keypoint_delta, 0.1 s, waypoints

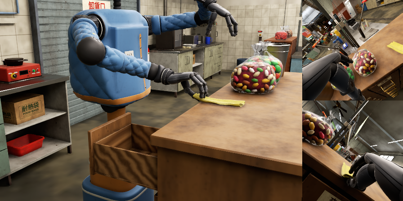R 188 276 1126, 57 76 -31, 67 -65 -36, 12, tips 17 31 124, 25 62 124, 6 58 125, -14 58 121. L 310 55 1401, 0 100 0, -88 0 48, 96, tips 17 13 122, 29 -106 123, 6 -107 125, -18 -107 121. Camera 1328, 0 25 97, 100 1 0

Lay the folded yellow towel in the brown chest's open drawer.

R498501501508494496493508504t500507500i500495500m500493500r501492500 L500500500
